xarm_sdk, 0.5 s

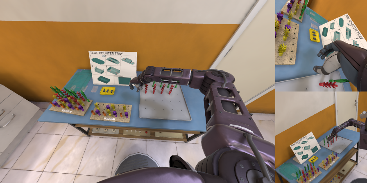R 537 -83 174, 0 0 -100, 77 64 0, 28, tips 12 19 104, 20 59 105, 5 60 106, -9 34 56, -18 33 50. Base. Head -12 50. Camera 127 -18 647, 63 -13 -77, -20 -98 0
arm.set_servo_cartesian([536.9, -83.2, 173.7, 180.0, -0.1, 129.6])
arm.set_gripper_position(300)
arm.move_thumb(12.4, 18.6, 104.4)
arm.move_index(19.9, 59.5, 105.4)
arm.move_middle(5.5, 59.8, 105.6)
arm.move_ring(-8.6, 33.8, 55.6)
arm.move_little(-17.7, 33.0, 49.9)
base.move(0.0, 0.0, 0.0)
head.move(-11.6, 50.0)

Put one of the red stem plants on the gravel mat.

arm.set_servo_cartesian([607.3, -173.5, 170.2, 180.0, 0.0, 129.6])
arm.set_gripper_position(303)
arm.move_thumb(12.7, 18.7, 104.4)
arm.move_index(19.9, 59.3, 105.4)
arm.move_middle(5.4, 60.0, 105.3)
arm.move_little(-18.2, 32.9, 49.6)
